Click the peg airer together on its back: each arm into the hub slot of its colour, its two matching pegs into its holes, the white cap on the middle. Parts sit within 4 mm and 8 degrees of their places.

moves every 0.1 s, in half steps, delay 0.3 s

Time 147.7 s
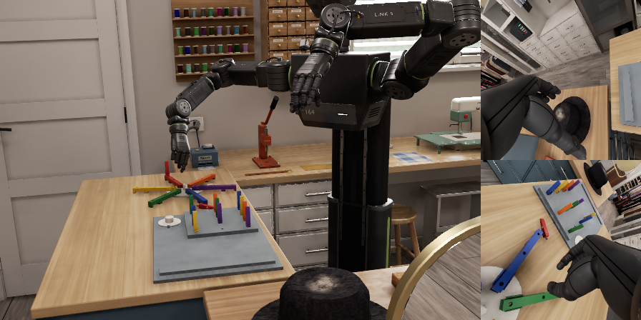C514 R447612666478597504542514410013t512521604i512557605m506537562r492534556l482533550e485537741 L537542530500600500563500578081t513510603i518411604m503410605r489410602l476412586e628500550

R577498387493404483500
R583498386490404481500
R587498388489406479500t500501500
R585498396487414478500e455520358
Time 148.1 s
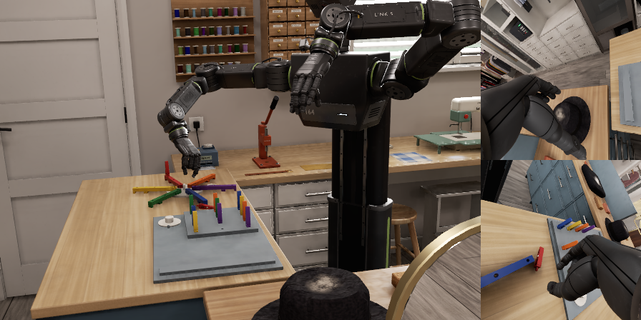C514 R457612647487599494583507445013t512521604i512557605m506537562r492534556l482533550e471540726 L537542530500600500563500578081t513510603i518411604m503410605r489410602l476412586e629500550

R577500408489424479500e469518367
R561508432492442482500
R543518455495458488500
R526522477498476490500
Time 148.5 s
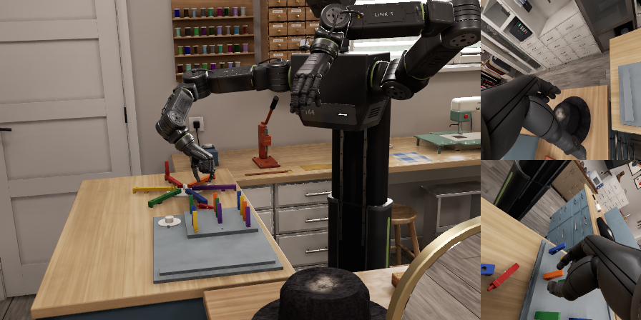C514 R472612627506599485600494497012t512522604i512557605m506537562r492534556l482533550e460544699 L537542529500600500563500578081t513510603i518411604m503410605r489410602l476412586e629500550

R512522489
hold
R501508501
hold
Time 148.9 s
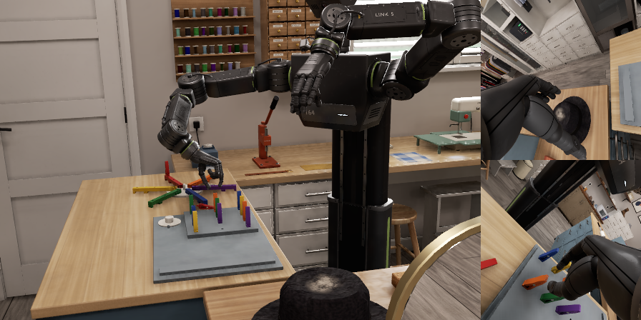C514 R477615621515598485598487516012t512522604i512557605m506537562r492534556l482533550e458547688 L537542529500600500563500578081t513510603i518411604m503410605r489410602l476412586e629500550

hold
hold
R501514501
R500530503500498503500
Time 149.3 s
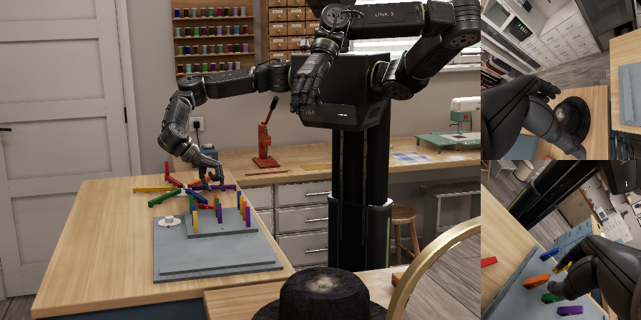C514 R477616621516598485598487517012t512522604i512557605m506537562r492534556l482533550e458547688 L537542529500600500563500578081t513510603i518411604m503410605r489410602l476412586e629500550

R500540503
R500540503
R502534504
R502526504
R501516501
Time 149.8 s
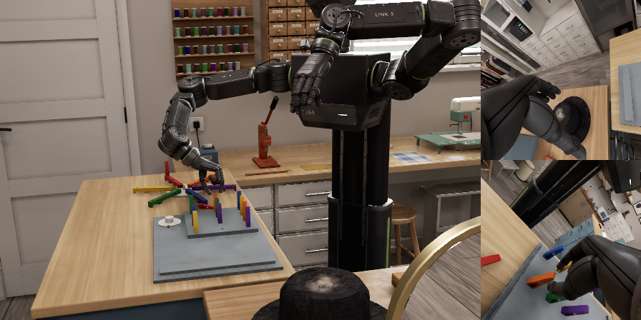C514 R477619621515598485598487517012t512522604i512557605m506537562r492534556l482533550e458549687 L537542529500600500563500578081t513510603i518411604m503410605r489410602l476412586e629500550

R501508501
hold
hold
hold
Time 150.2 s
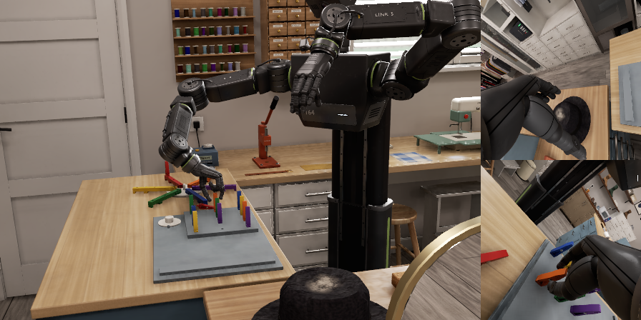C514 R477625621515598485598488517012t512522604i512557605m506537562r492534556l482533550e459551686 L537542529500600500563500578081t513510603i518411604m503410605r489410602l476412586e629500550

Rt500504500i500495500
R503500500
R503502500i500494500
Rt500503500i501494500
Rt500503500i501495500
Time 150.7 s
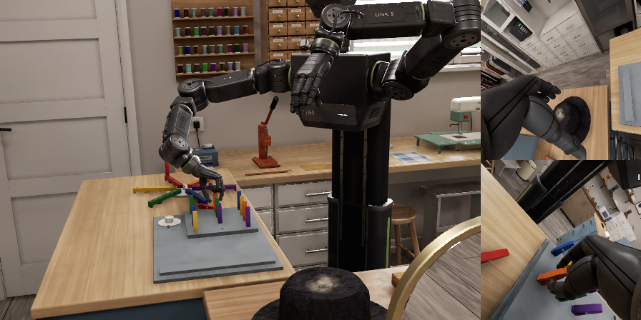C514 R477625621515598485598488517008t512525604i513554606m506537562r492534556l482533550e459551686 L537542529500600500563500578081t513510603i518411604m503410605r489410602l476412586e629500550

R503498503t500503500i501494500
R503496503t501500500i500497499
R501494501t501505498i501493497r500500499l500500499
R501486501t501510497i502490496m500500497r500500497l500500498
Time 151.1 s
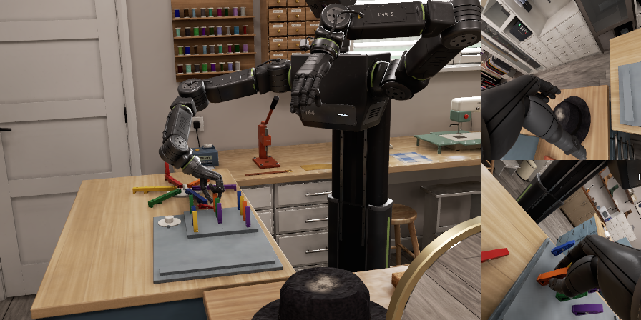C514 R477625621515598485598488517003t513527604i513549606m506537562r492534556l482533550e459552685 L537542529500600500563500578081t513510603i518411604m503410605r489410602l476412586e629500550

R500476503t501513496i502489496l501500498
R499456510497504500500l501500498e497476521
R496440523496508502500m500500497r500500498l501500498e498468541
R489444552496514502500r500500498e502466569
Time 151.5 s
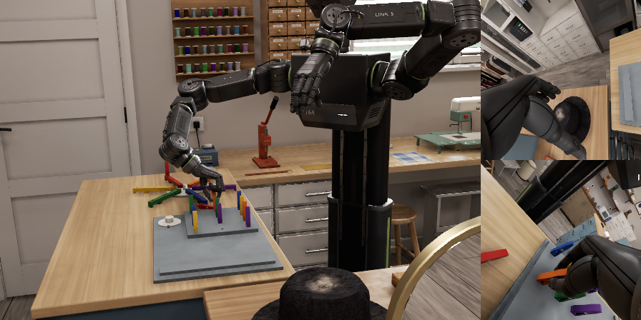C514 R477624621515598485598488517002t513527604i514547605m506537561r492534554l482533549e459551686 L537542529500600500563500578081t513510603i518411604m503410605r489410602l476412586e629500550

R480458582496520502500i502489496m500500497r500500498l500500498
R470478618499526501500
R465490644500530500500m500500497r500500498l500500498
R465496662501530499500
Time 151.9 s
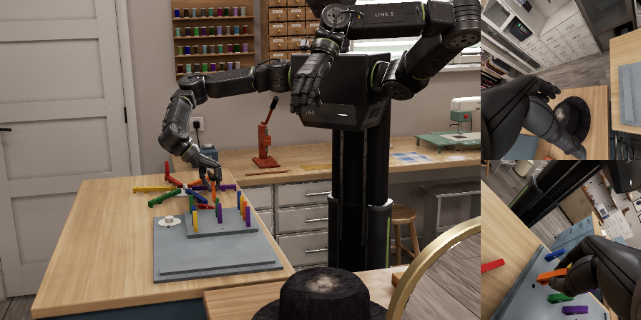C514 R475615627513598482599489511002t513528604i514547605m506537557r492533551l483533546e459546696 L537542529500600500563500578081t513510603i518411604m503410605r489410602l476412586e629500550

R467498672503532497500
R471500676504530496500m500501498r499501498l500501499
R477500678504532496500
R483500678504532498500e588470611
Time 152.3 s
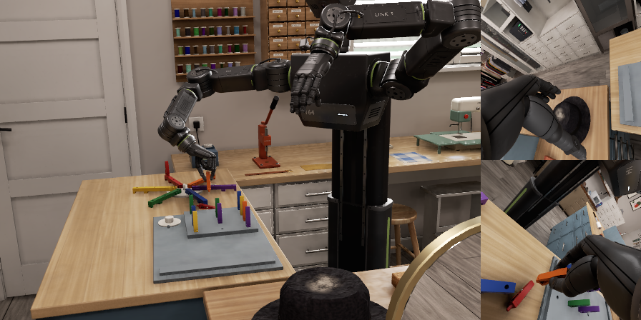C514 R470614647510598480599489497002t513528604i514547605m506537554r492533549l482533545e464543714 L537542530500600500563500578081t513510603i518411604m503410605r489410602l476412586e629500550

R487500679504532498500e592466598
R493500679503532500500r500501499l500501499e588452579
R497498680501534501500e580448564
R501498678503534503500
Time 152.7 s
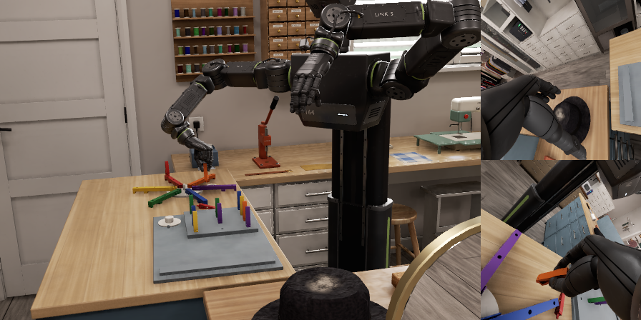C514 R466614679508598480597488477002t513528604i515547605m506538553r491534548l482534544e481537738 L537542530500600500563500578081t513510603i518411604m503410605r489410602l476412586e629500550

R504496673502532504500
R510500657503530503500
R512502634501524501500
R510510597501518501500
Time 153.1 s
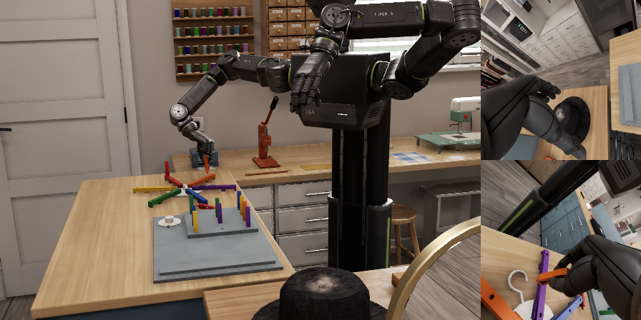C514 R466614704504598479592488462002t513528604i515547605m506538553r492535547l482535543e492531746 L537542530500600500563500578081t513510603i518411604m503410605r489410602l476412586e628500550

R508520563501510499500t503511497i501489496r500501500
R505524534
R504524514
hold
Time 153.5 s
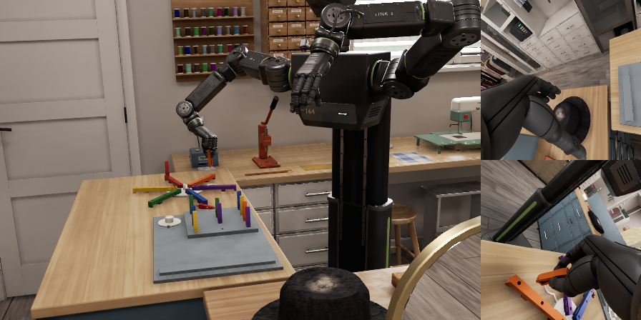C514 R467616725500598479585489449002t513528604i514547605m506538553r492535547l482535543e501528751 L537542530500600500563500578081t513510603i518411604m503410605r489410602l476412586e628500550

hold
hold
hold
hold
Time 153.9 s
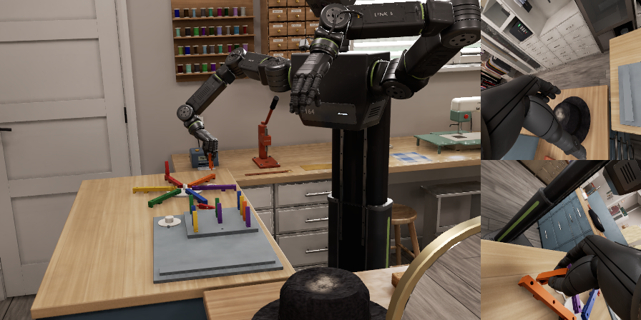C514 R467619727501598479585488449002t514528604i514548605m506538553r492536547l482535543e500529751 L537542530500600500563500578081t513510603i518411604m503410605r489410602l476412586e628500550

hold
hold
Rt500511496
R503500500
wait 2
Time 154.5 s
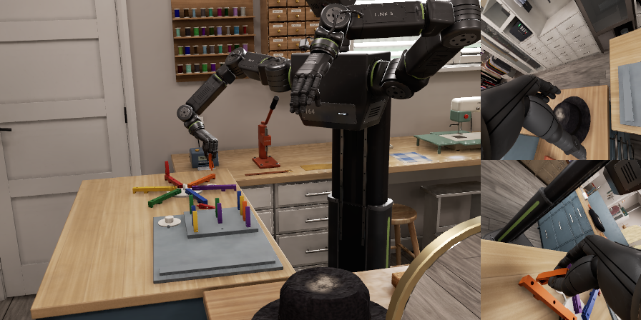C514 R467619727501598480585489449002t514528604i514548605m506538553r492536547l482535543e500529751 L537542530500600500563500578081t513510603i518411604m503410605r489410602l476412586e628500550

hold
R504498498500502503500
R505502497499504504500
R505520497499504504500
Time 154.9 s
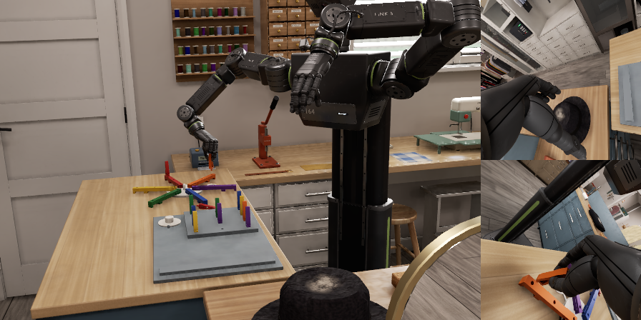C514 R467619727501598480585489449002t513528604i514548605m506538553r492536547l482535543e500529751 L537542530500600500563500578081t513510603i518411604m503410605r489410602l476412586e628500550

R506538500
R503534500
R501518501
hold
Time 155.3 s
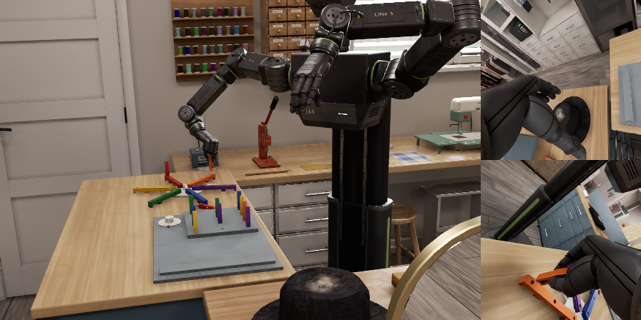C514 R468621726499598479584490447002t513528604i514548605m506538553r492536547l482535543e500529751 L537542530500600500563500578081t513510603i518411604m503410605r489410602l476412586e628500550

hold
R503502503493506502500
R503504503487508502500
R501510501487510502500
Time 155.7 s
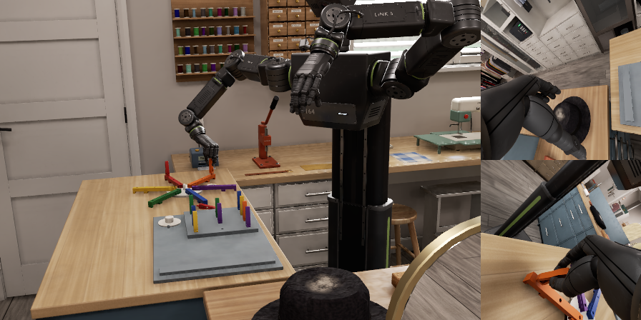C514 R467624726499598479584490447002t513528604i514548605m506538553r492536547l482535543e499531750 L537542529500600500563500578081t513510603i518411604m503410605r489410602l476412586e628500550

R503514500492508503500
R503520500
R501524499499504501500
R500526500500504500500t504510497
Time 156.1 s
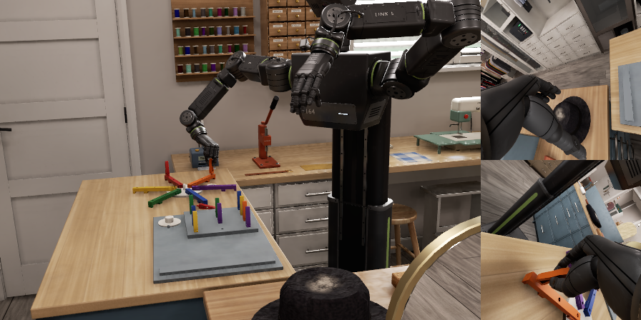C514 R468624726497597474582488444002t512529604i514548606m506538553r492536547l482535543e500533751 L537542530500600500563500578081t513510603i518411604m503410605r489410602l476412586e628500550

R500522500
R501520501t502509497i502487495
hold
hold
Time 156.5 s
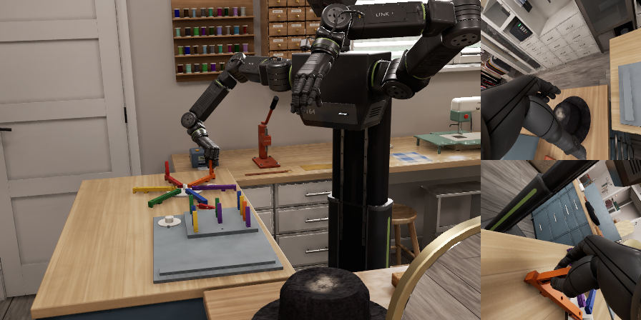C514 R468626726495596473581488442002t511529603i514548606m506538552r492536547l482535543e500534751 L538542529500600500563500578081t513510603i518411604m503410605r489410602l476412586e628499550

hold
R500508500t502508498i501491497
R501500499t501503499i500497499m500500501
R503498500t500499500i500501500
R503496500t500499500i500501500
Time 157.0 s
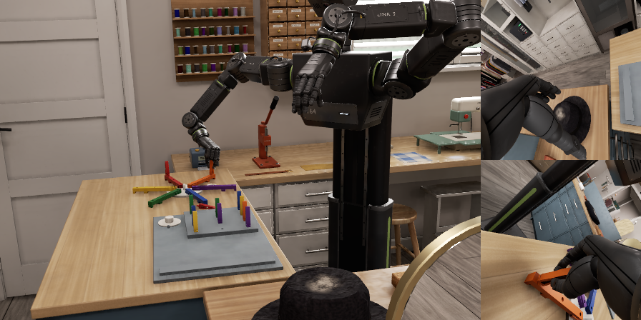C514 R468626726495596473581488442002t511528603i514547605m506538551r492536547l482535543e500534751 L538542529500600500563500578081t513510603i518411604m503410605r489410602l476412586e628500550

R504490498t500498500i500502500
R504478498t500498500i500502500
R504454498t500496500i500504500
R503432500
